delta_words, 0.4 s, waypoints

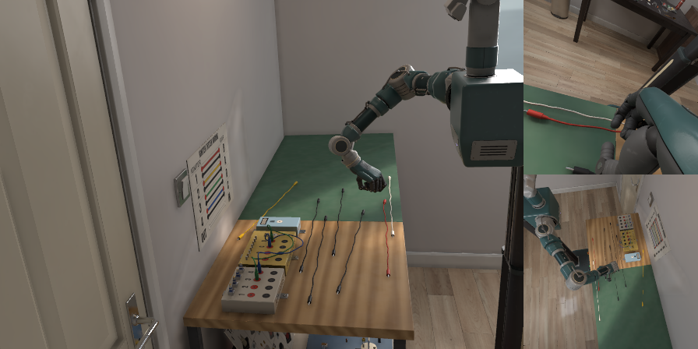R 347 757 1785, 8 98 18, 88 1 -47, 10, tips 18 29 107, 18 64 107, 6 43 74, -10 40 66, -21 39 60. Base. Camera 851, -3 34 94, 100 8 0

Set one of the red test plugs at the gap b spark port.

R right 57 down 43 away 77 tipaway 8 ccw 10 tipright 4 open 1t500500500i500500500m500500500r500500500l500500500
